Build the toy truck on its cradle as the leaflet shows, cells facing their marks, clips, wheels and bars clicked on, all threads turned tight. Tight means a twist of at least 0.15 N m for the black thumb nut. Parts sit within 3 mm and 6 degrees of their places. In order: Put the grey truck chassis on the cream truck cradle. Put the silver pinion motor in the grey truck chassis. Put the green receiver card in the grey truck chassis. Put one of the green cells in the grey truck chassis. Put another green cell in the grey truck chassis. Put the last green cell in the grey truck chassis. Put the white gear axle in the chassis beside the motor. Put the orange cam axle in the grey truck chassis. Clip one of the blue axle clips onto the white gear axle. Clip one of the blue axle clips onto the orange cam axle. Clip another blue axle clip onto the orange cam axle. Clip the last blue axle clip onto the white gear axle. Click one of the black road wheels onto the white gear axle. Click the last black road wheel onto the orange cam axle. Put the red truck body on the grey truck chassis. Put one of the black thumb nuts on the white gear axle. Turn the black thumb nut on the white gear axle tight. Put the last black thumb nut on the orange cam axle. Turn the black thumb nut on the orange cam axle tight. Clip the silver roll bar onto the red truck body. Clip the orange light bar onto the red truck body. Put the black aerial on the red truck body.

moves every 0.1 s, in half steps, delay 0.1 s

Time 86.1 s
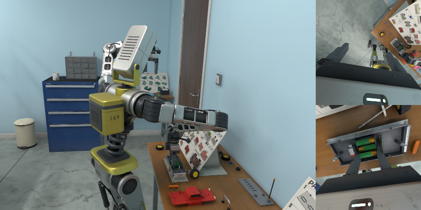C515 R524669543500600500517500401049e569587494 L486555648500600500562500421110e421520624

R500510500
R498508501
hold
hold
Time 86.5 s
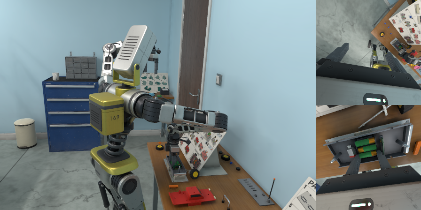C515 R524671543500600500517500401049e568588494 L486555648500600500562500421110e421520624

hold
R500500500500500500510
R500500500500500500503
R500496500
R500490500
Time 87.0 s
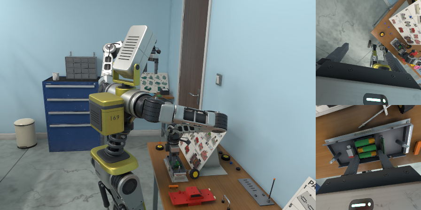C515 R524671543501600500517500401052e568588494 L486555648500600500562500421110e421520624

R500486500
R500482500
R500480500
R500480500
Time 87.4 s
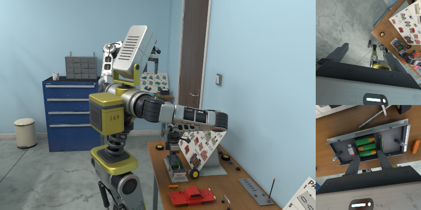C515 R524668543500600500517500401052e569586494 L486555648500600500562500421110e421520624

R503478500500502500500
R503474500500504497500e504476502
R516468501500506493494e505476496
R537466500502510489500e502476486
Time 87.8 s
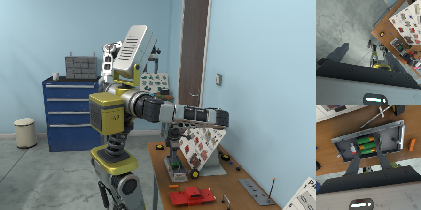C515 R524664543501600501516500401052e569583493 L486555648500600500562500421110e421520624

R563464498501514484493e506468471
R585460497501518482500e502466466
R594460499502520479493e502464466
R598462497499520478500
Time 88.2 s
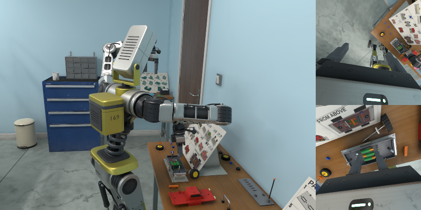C515 R537655543513599501505500400039e570576487 L486555648500600500562500421110e421520624

R589470496497518480494
R575480497498516481500
R553492498499514486500
R529504498499510488500
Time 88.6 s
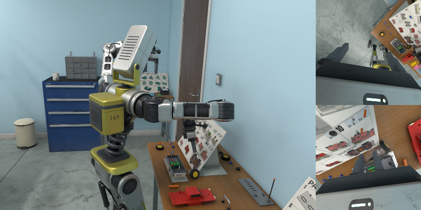C515 R556648542527596497491500400026e570571482 L486555648500600500562500421110e420519624

R512508499
R503504500
hold
hold
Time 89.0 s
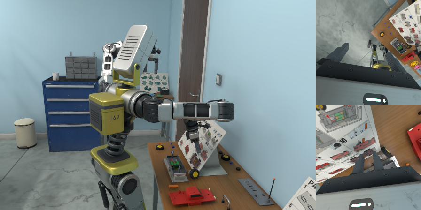C515 R561649542532595495487500401026e570571483 L486555648500600500562500421110e420519624

hold
B499500500
B491500500
B477500500
B462500500
B451500500
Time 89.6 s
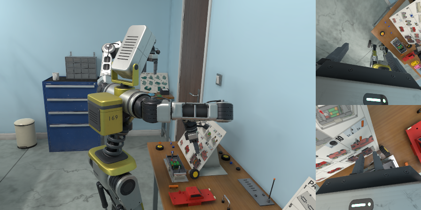C515 R557649540532595495487500401026e567571480 L483555646500600500562500421110e417519622

B446500500
R500500500 B447500500
B454500500
B465500500
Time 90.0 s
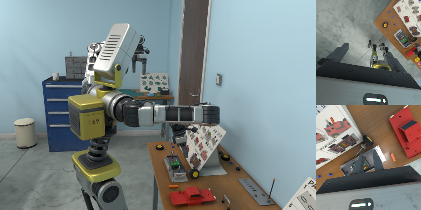C515 R539649525532595496487500401026e549571466 L464555631500600500562500421110e399519608

B479500500
hold
hold
hold
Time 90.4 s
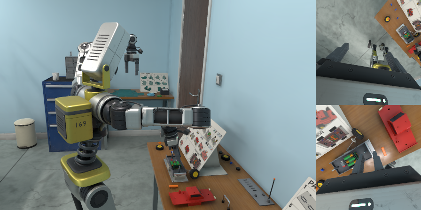C515 R530649518532595496487500401026e540571459 L456554624500600500562500421110e390519601

hold
hold
hold
hold
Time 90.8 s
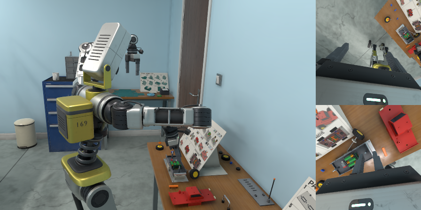C515 R531649519532595496487500401026e541571460 L456555625500600500562500421110e391519601

R514498499499504496500
R533494498498508491500
R560490497498512487500
R586486495496518481500
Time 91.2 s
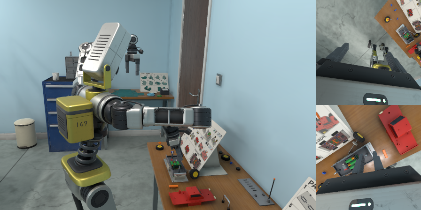C515 R533649519534594495485500401026e541571460 L456555625500600500562500421110e391519601

R601484495494524475500
R604484495494524475500
R594490495492522476500
R574496495493518480500
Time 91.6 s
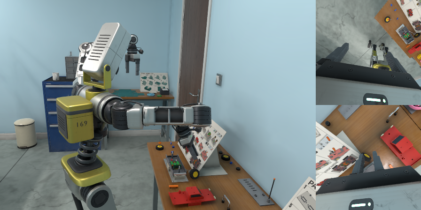C515 R555645518548586484468500405026e541570461 L456555625500600500562500421110e391519601

R545504497495512486500
R523508498496508491500
R509506498
hold
